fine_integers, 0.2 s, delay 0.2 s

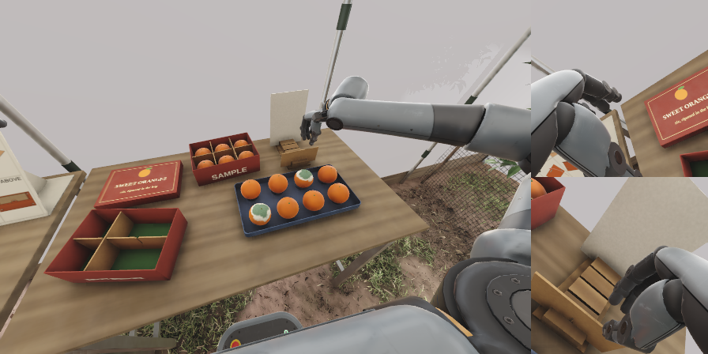R 638 -285 124, 0 0 -100, 98 19 0, 19, tips 17 29 124, 25 64 125, 6 64 125, -14 65 121. L 460 411 339, 1 0 -100, -98 -17 -1, 96, tips 17 13 122, 29 -106 123, 6 -107 125, -18 -107 121. Base. Head -12 47. Camera 128 -16 505, 67 -14 -73, -20 -98 0
63805,-28519,12385,19970,24218,-13,1880,1680,2905,12390,2509,6433,12454,560,6437,12471,-1415,6462,12132,45952,41060,33884,-24048,20162,-135,9600,1688,1264,12196,2906,-10598,12349,560,-10689,12459,-1799,-10703,12099,0,0,0,-2016,8160

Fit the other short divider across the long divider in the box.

63790,-28563,8218,19976,24231,-29,1882,1688,2826,12362,2540,6435,12453,560,6443,12468,-1370,6471,12128,45966,41067,33872,-24025,20197,-126,9600,1684,1263,12196,2906,-10598,12349,560,-10690,12459,-1799,-10703,12099,1,0,0,-2016,8160
